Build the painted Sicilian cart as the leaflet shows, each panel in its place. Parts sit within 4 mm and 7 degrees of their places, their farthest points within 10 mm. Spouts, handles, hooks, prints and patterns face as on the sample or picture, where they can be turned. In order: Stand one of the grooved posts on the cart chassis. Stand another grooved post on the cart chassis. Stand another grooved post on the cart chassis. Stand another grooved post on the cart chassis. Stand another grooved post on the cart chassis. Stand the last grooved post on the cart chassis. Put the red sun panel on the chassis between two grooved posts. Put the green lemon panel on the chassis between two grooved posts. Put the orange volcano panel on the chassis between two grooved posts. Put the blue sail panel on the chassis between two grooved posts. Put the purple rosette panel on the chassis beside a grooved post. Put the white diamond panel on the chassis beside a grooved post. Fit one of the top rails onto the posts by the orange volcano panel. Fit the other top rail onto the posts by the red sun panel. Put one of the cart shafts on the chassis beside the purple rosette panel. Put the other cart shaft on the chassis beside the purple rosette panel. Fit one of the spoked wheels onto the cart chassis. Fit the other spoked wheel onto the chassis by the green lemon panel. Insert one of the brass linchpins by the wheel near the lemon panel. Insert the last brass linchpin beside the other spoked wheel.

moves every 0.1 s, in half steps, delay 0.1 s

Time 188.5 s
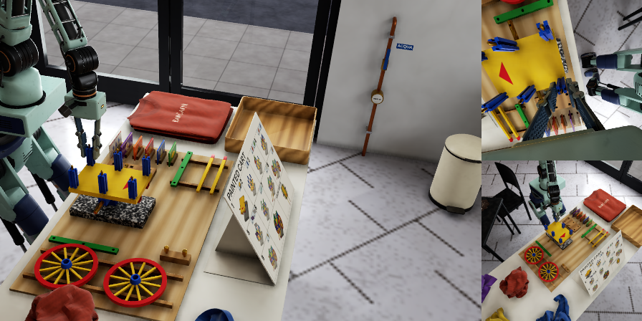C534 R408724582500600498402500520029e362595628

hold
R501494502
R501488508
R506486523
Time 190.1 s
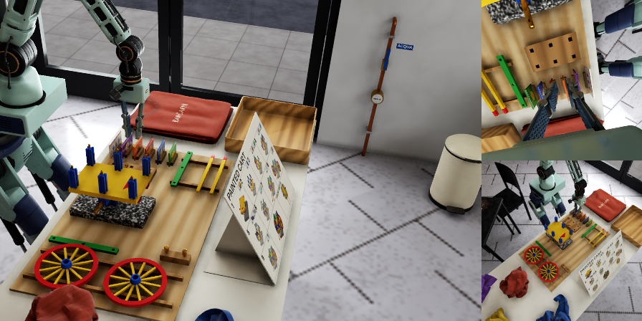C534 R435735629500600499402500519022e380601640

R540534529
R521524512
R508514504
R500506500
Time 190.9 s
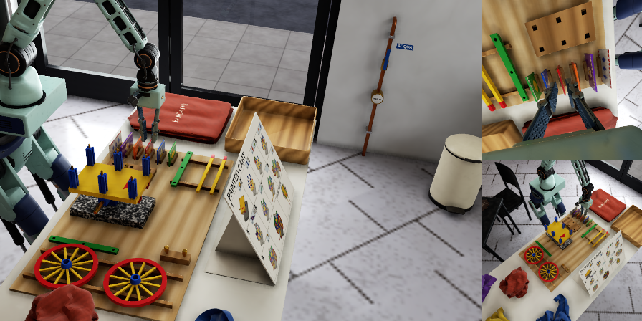C534 R442742635500600500402500519022e387604640

R500504500
R500510500
R500518500
R499522498
R497526499
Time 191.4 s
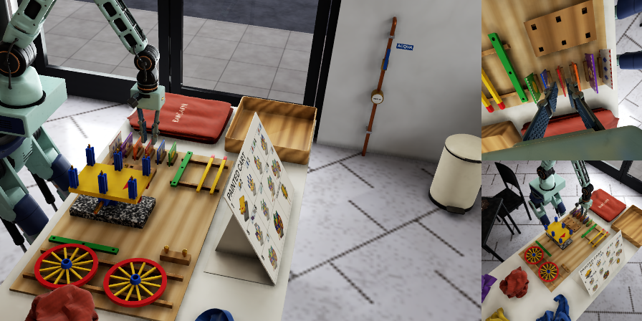C534 R442744635500600500402500519022e389605640

R498526501
R500518500
R500510500500500500478
hold
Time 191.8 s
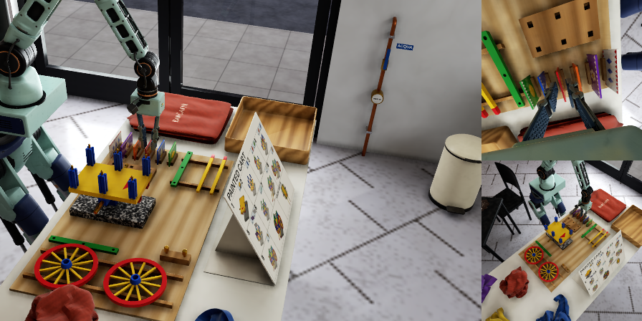C534 R442749634500600500402500519022e392608639

hold
R500500500
hold
hold
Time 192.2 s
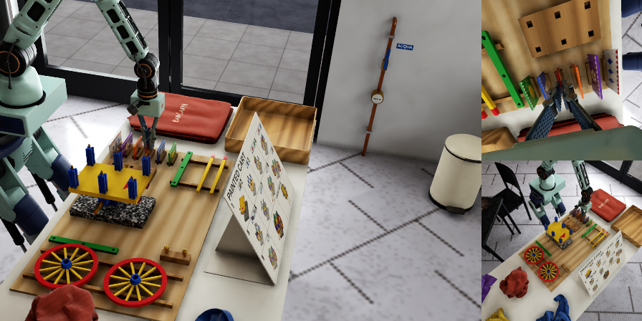C534 R442750634500600500402500520003e392608639

hold
R500494500
R500482500
R499460498
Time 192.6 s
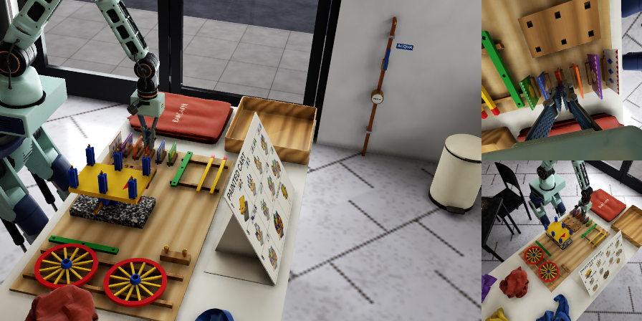C534 R442749634500600500402500520003e392608639

R500440494500496500500
R499424479500488500500
R497416461500478500500
R493418437501464502500
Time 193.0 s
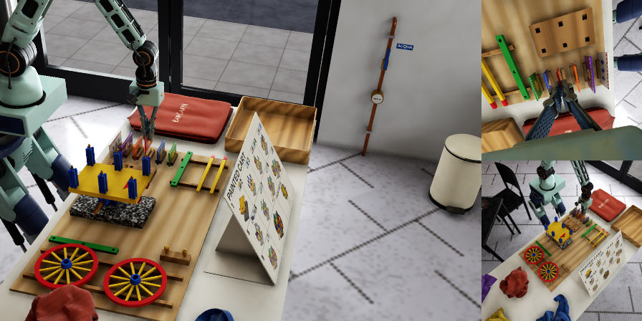C534 R442735631501600500401501513003e380601638

R493424418501454502500
R491430406501448502500
R491430401498444501500
R489432400498442501500
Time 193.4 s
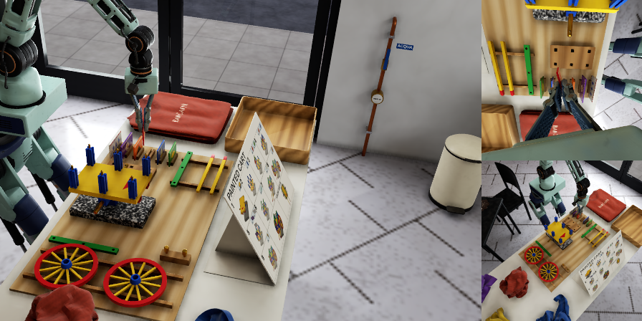C534 R440720616500600501401501484003e373598633

R489436400498442501500
R489444396500442500500
R490456391500442500500
R490472387498442501500
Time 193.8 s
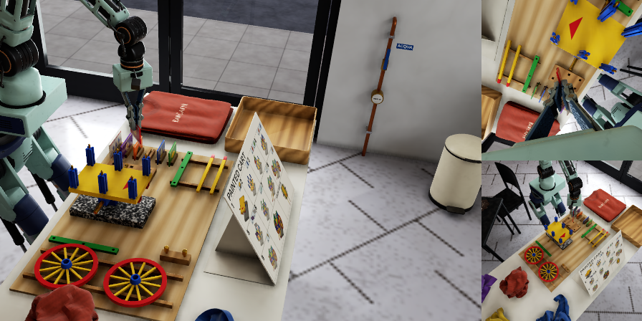C534 R438706594501600500417501444003e367596628

R490484385498442501500
R488490381498442501500
R487494382500444500500
R487502396500450500500
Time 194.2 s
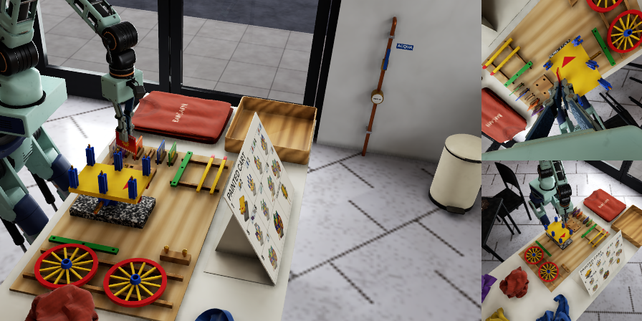C534 R435701569500600500448500414003e371600619

R491510414497458499500
R494518441497470499500
R496524465498482501500
R499520485
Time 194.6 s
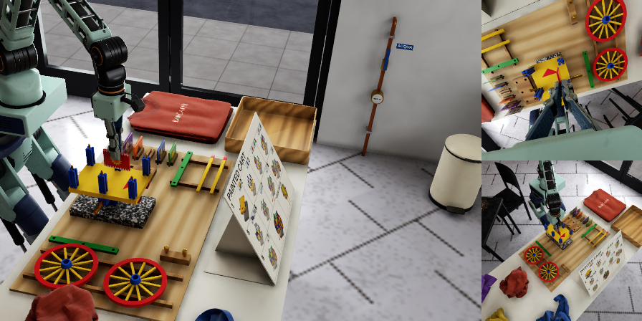C534 R433704549500600500478500402003e374606607

R501512497
hold
hold
hold
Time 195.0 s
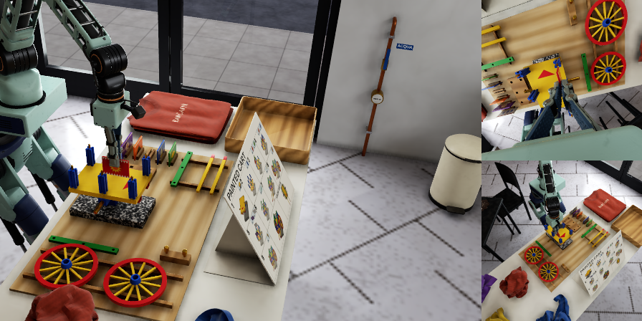C534 R433706548500600499480499402003e375606606

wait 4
R500502500
R502504499
R503506501
R503508501499498498500
R500510500
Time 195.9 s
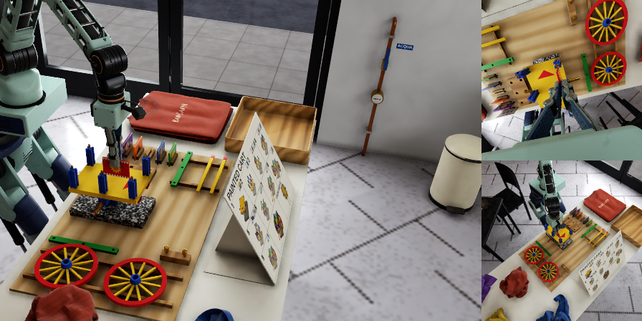C534 R433707548500600499480499402003e375606606

R498508501500500500500
R500504500
hold
hold
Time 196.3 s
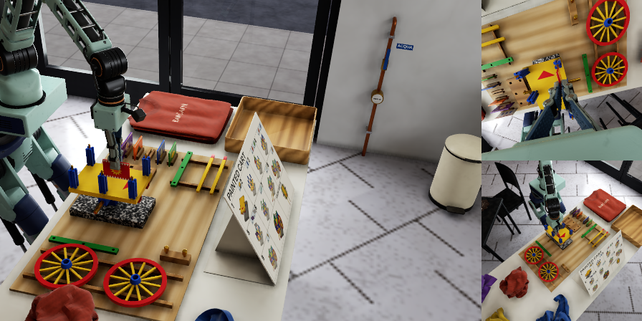C534 R433709548500600499481499402003e375606606

R500500500
R500502500
R500512500
R500522500
R500536500
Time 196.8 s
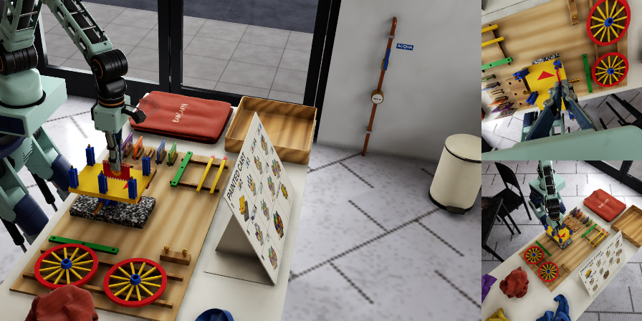C534 R433710548500600499481499402003e376607606

R500546500
R500546500
R500540500
R500526500
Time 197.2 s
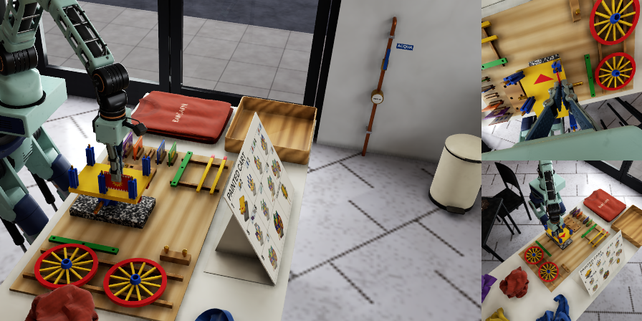C534 R433719548500600499481499402003e378609603

R500514500
hold
R500502500
hold
hold
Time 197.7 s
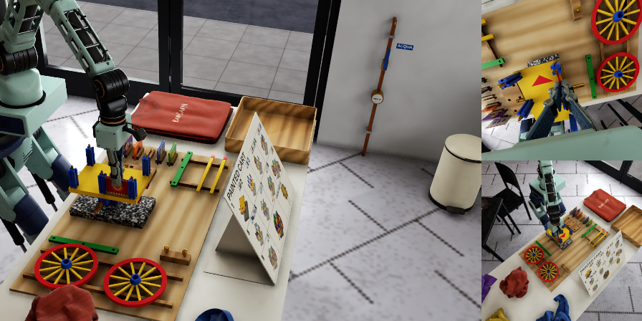C534 R433722548500600499481499402003e379610602

R500500500500500500512
hold
hold
hold
hold
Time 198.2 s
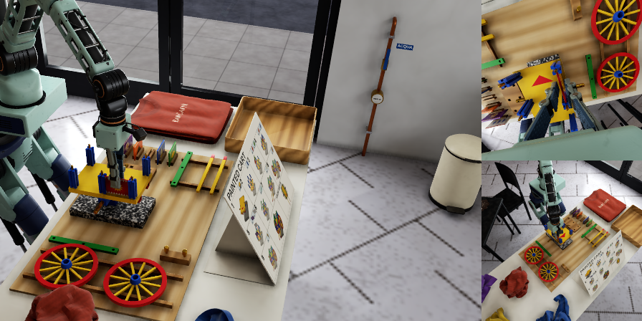C534 R433722548500600499481499402018e379610602

hold
R500494500
R500484500
R501466502500498500500
R503446508500496500500
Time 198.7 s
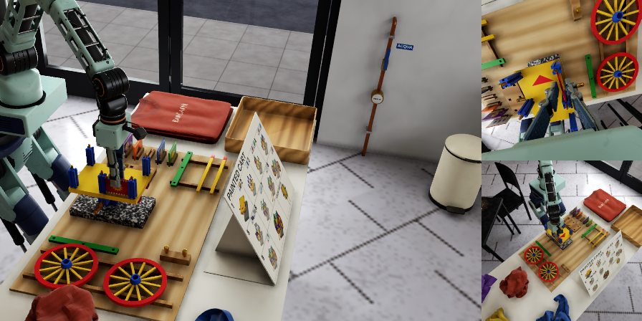C534 R433720548500600499481499402018e378609604

R509438525500488500504
R517444549500476500500
R526464574500464500500
R533486596501452502500
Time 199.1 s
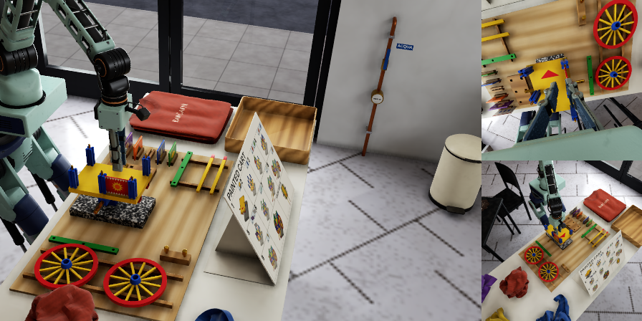C534 R436708556501600499494499400022e374604610

R539504611501446502500
R541510617501442502500
R540516615500442500500
R540528609502442499500
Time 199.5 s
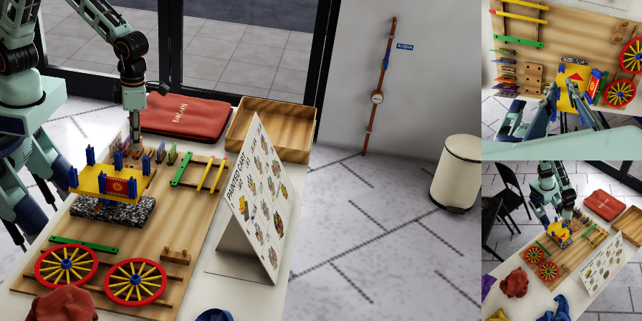C534 R443708577500600499529499404022e374602616

R538544603502442499500
R535558600502442499500
R535566600502442499500
R533568596500444500500
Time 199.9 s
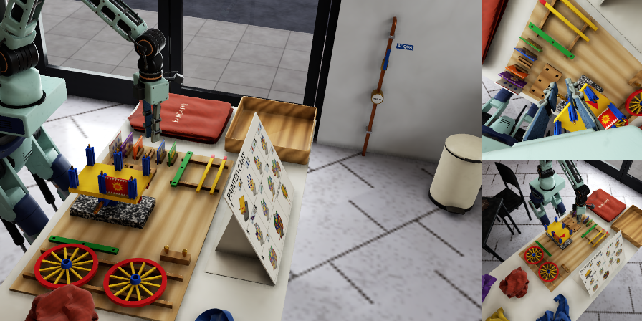C534 R452719602500600499571499430022e381604620

R533570594500444500500
R531570591502444499500
R528564581502452499500
R522556564500462500500
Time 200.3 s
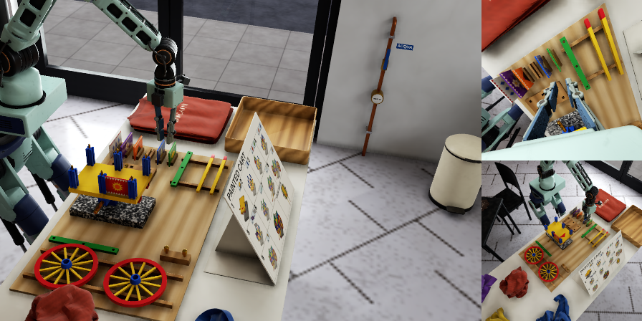C534 R459732620500600499592500461022e389609621

R515540543499474498500
R507524519501488497500
R502512506502496499500
R500504500
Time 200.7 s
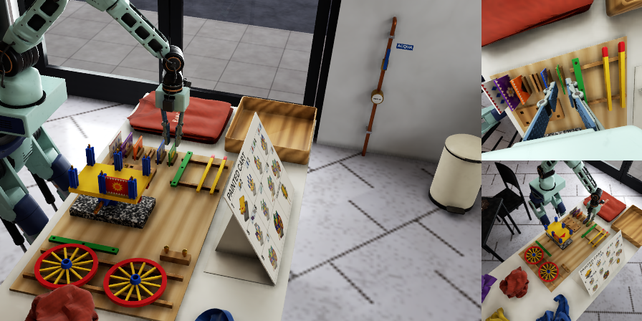C534 R462742630501600499598499480022e397614623

hold
hold
hold
hold
R500504500
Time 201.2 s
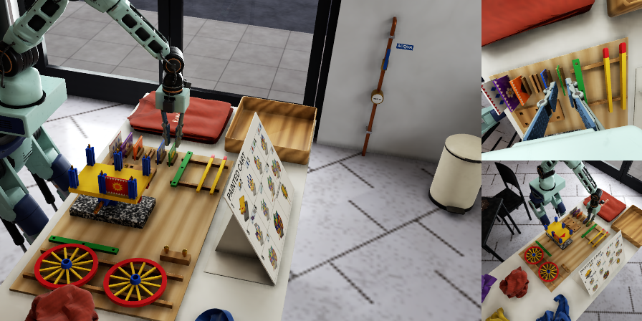C534 R462742630500600500598500480022e397614622

R500508500
R500516500
R498522501
R498526501
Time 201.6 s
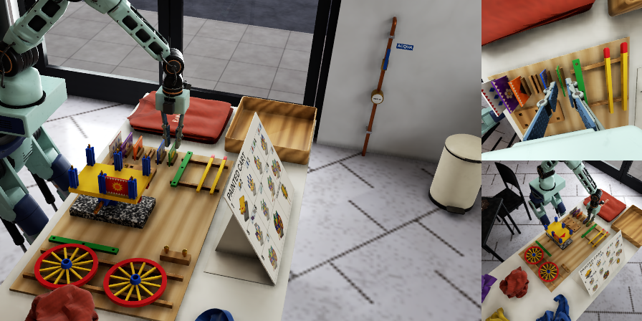C534 R462744630500600500598500480022e398615622

R500524500
R500518500
R500512500499500498478
hold
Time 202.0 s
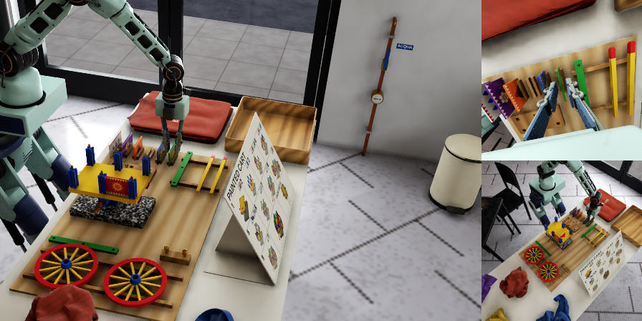C534 R462749630500600500598500480022e400617622

R498500501500500500500
hold
hold
hold
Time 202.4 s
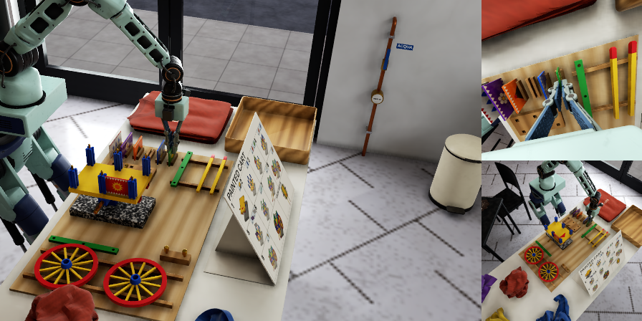C534 R462749631501600500598499480003e401617622

hold
R500494500
R500484500
R500462500
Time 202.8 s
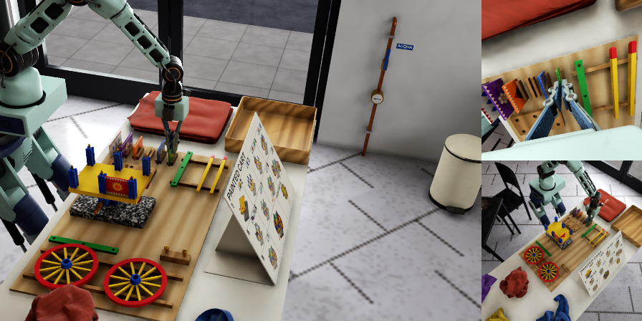C534 R462749631501600500598499480003e400617622

R499442498
R495422491500506500500
R486412479500512500500
R474416462501524502500
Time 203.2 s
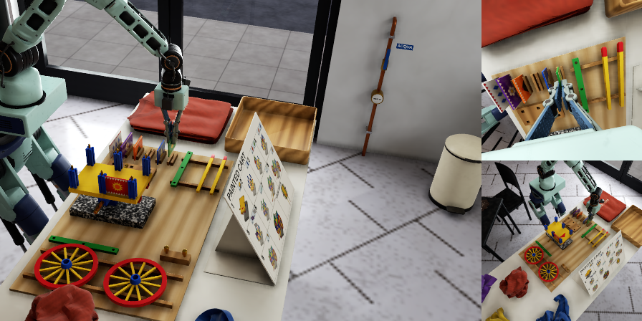C534 R461737630501600499598499479003e394611623

R463424443501536502500
R455430427501546502500
R448436418500550500500
R447440415500552500500
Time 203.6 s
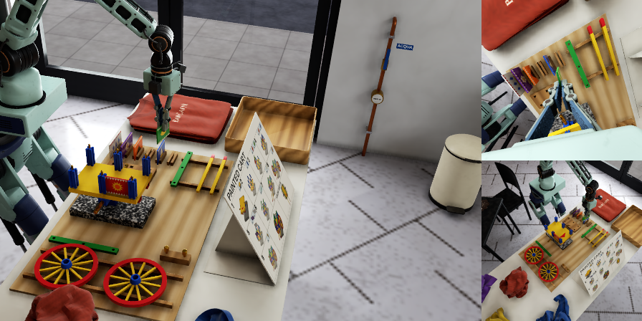C534 R452718616501600500587499451003e376601624

R448442417501552502500
R447444415501552502500
R446448413499552503500
R444460412498552501500
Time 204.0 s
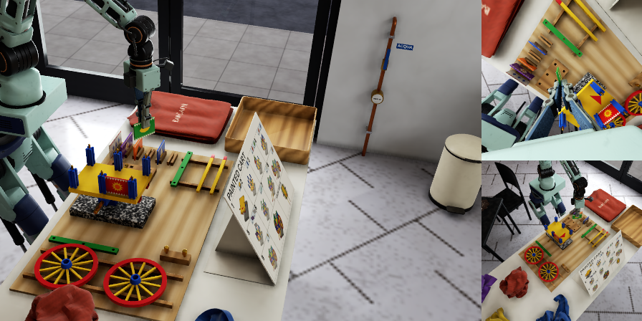C534 R442707600501600500565499424003e368597624

R443474408498552501500
R439486403501554502500
R440494400501552502500
R438498401498552501500
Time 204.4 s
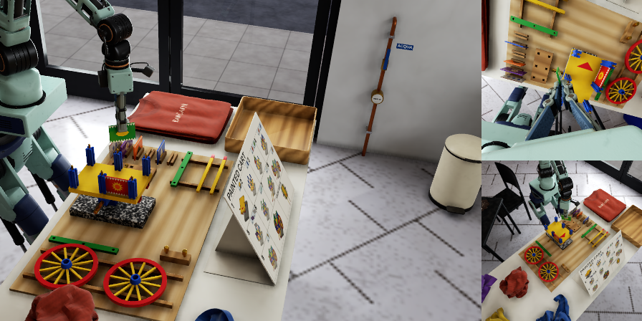C534 R428700577501600500526500403003e362596622

R439502405498550501500
R447508415498546501500
R456516428498538501500
R471520453498526501500
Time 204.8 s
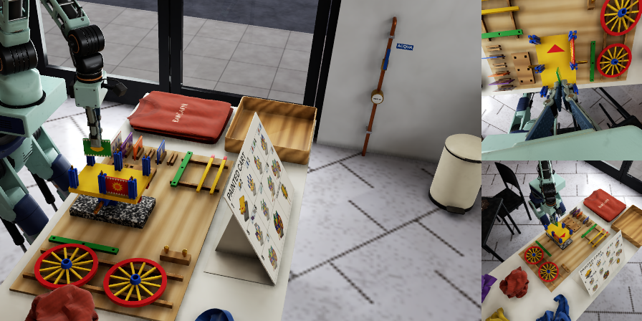C534 R417701560501600500494500400003e361597618

R483524474498514501500
R494520489
R497512497500502500500
R500504500
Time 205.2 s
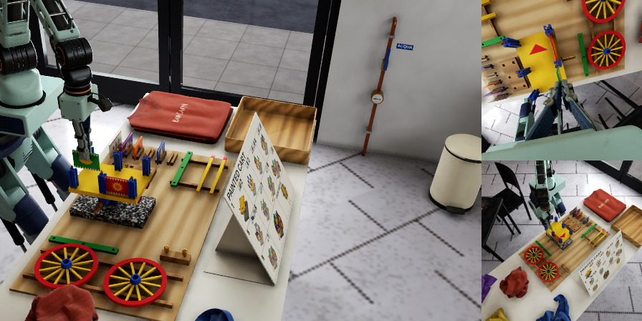C534 R412706552500600499481499402003e363598614

hold
hold
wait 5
R500502500
R500508500e495500493
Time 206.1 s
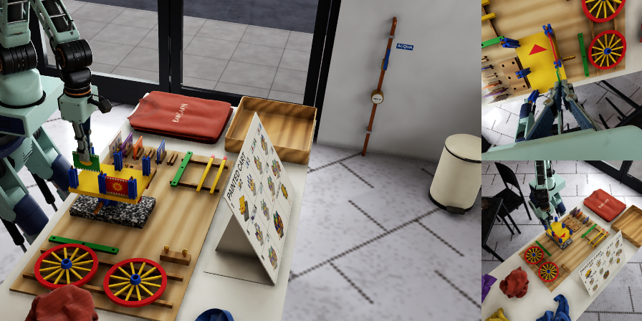C534 R412706552500600499480499402003e363598614

R498510501
R498510501
R500508500
hold
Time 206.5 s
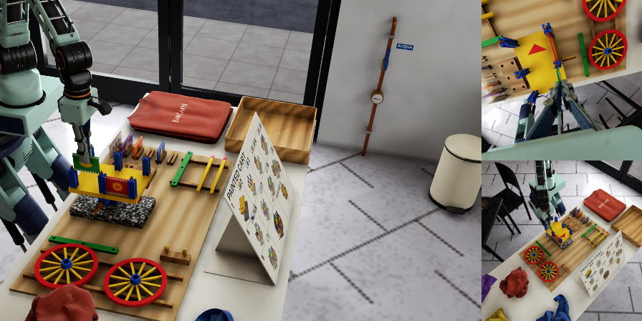C534 R412708553500600499480499402003e363599613

R500502500
hold
hold
R500510500
R500522500
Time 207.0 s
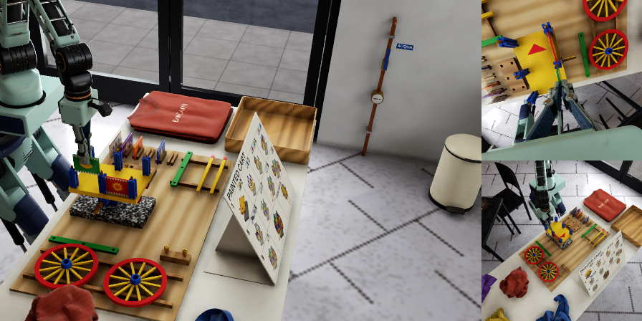C534 R412709552500600499480499402003e363599613

R500538500
R500546500
R500546500
R500540500
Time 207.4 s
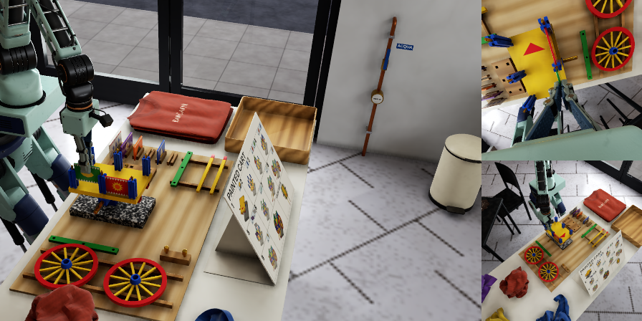C534 R412717552500600500480500402003e365600610

R500526500
R500514500
hold
hold
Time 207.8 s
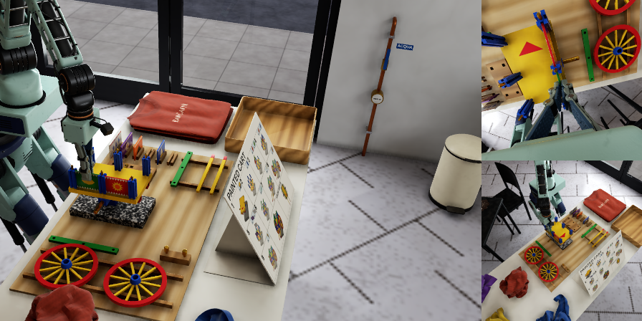C534 R412722552500600499480499402003e367602608

hold
R500500500500500500512
hold
hold
hold
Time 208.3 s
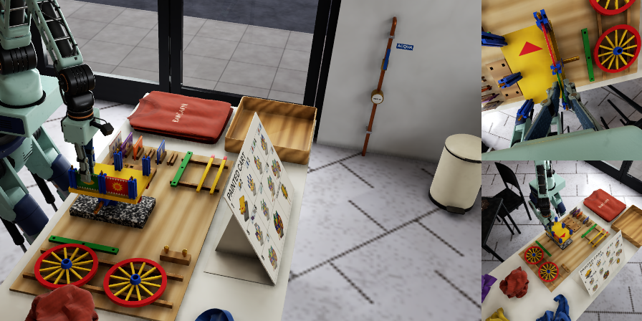C534 R412722552500600499480499402017e367602608

hold
hold
R500494500
R500484500
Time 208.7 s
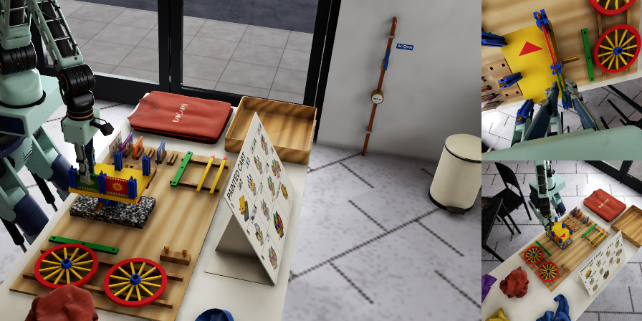C534 R412722552500600499480500402018e367602608

R501466502500498500500
R501446508500496500500
R506438523500488500504
R513446549500476500500
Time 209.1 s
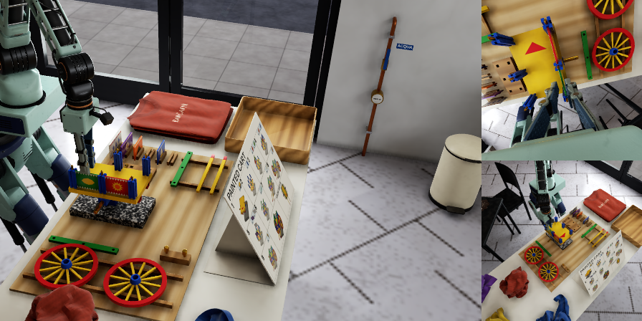C534 R413713554501600499483499401018e364600611

R518466576500464500500
R524486600500452500500
R527502614501446502500
R529510619501442502500
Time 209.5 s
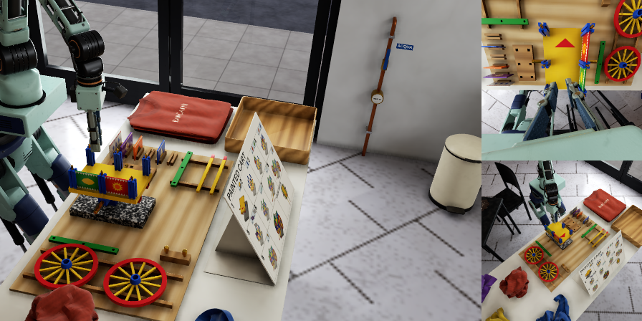C534 R418708575501600499518499402022e358595624

R529518619502442499500
R526528612502442499500
R527542607502442499500
R527556603503442501500
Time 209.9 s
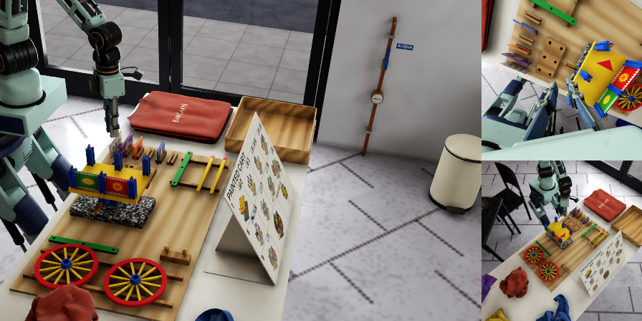C534 R424714600501600499558499419022e358594630

R526566599502442499500
R525570597502442499500
R522570600500442500500
R522568594500446500500
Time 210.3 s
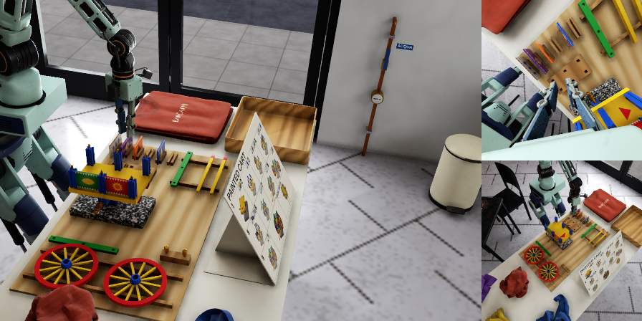C534 R429729621500600499587499451022e368596628

R520564582502452499500
R516554564502462499500
R511540543501474497500
R505524521501488497500
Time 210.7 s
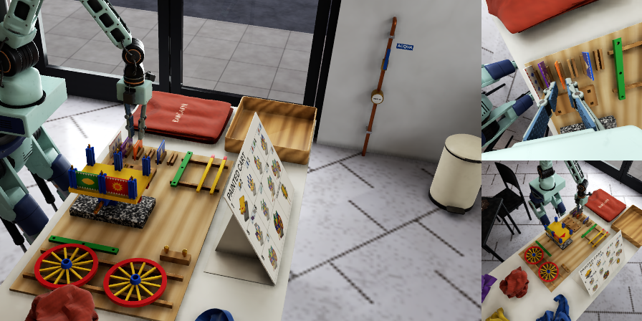C534 R432740635500600499597500477022e378600628

R500512506502496499500
R500504500
hold
hold
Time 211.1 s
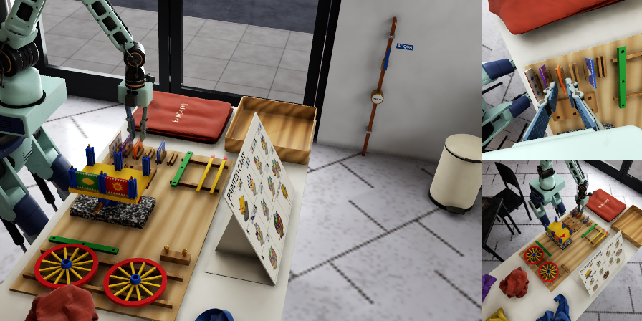C534 R433742636501600500598499481022e381602628

R500500500
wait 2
R500504500
R500508500
R500516500
R498522501
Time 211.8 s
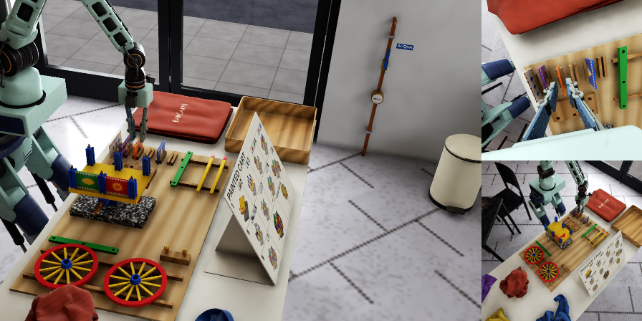C534 R433744636501600500598499481022e382603627

R498526501
R500526500
R500520500
R500510500500500500478
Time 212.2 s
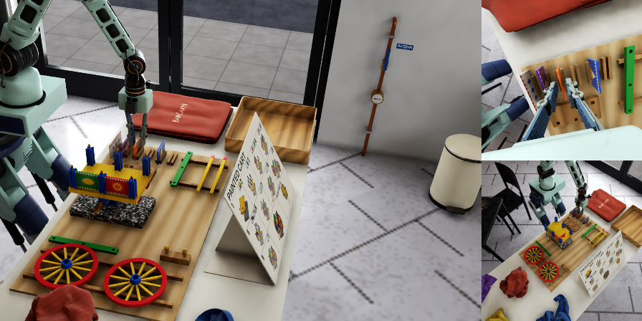C534 R432749636500600500598500481022e386605627

hold
hold
hold
hold
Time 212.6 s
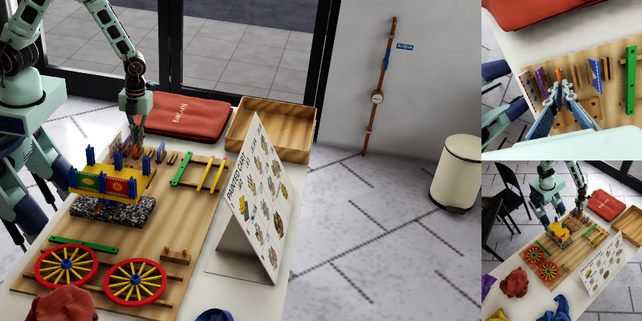C534 R432750636500600500598500481003e387605627

hold
hold
R500494500
R500484500
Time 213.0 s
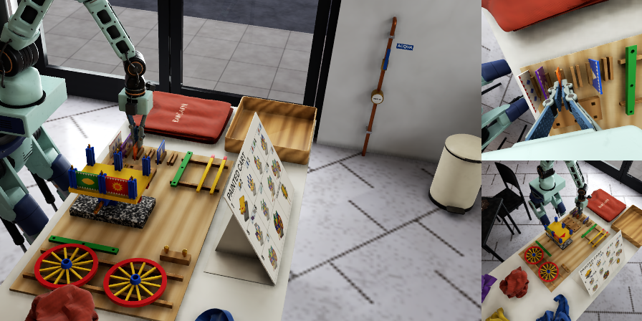C534 R432749636500600500598500481003e387605627

R500464500
R501444496500502500500
R501428485500512500500
R502422470500524500500
